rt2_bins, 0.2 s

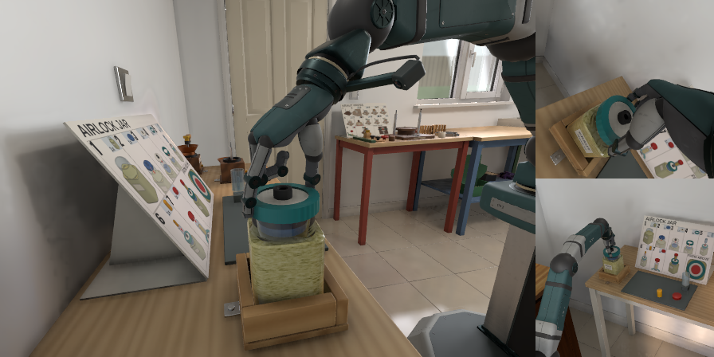R 763 165 155, 3 -7 -100, 95 31 0, 58, tips 5 -3 123, 18 96 126, 7 44 67. Camera 827 453 267, -15 -95 -28, -99 17 -4

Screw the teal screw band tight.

0 128 128 128 130 128 125 141 131 129 128 128 128 128 128 128 127
